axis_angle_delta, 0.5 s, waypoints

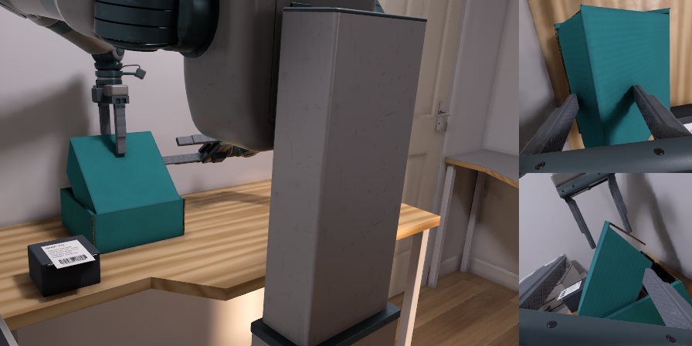R 622 -162 201, 9 100 0, 78 -7 -62, 116. L 660 -3 222, -11 1 -99, -99 5 11, 83. Base. Camera -571 583 547, 71 -65 -27, -66 -75 6

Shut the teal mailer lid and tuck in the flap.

right position: 0.0 0.0 0.0
left position: 0.5 0.0 -2.7; rotation: 0.06 1.00 -0.03 1.2; gripper: 8.6
base: 0.0 0.0 0.0
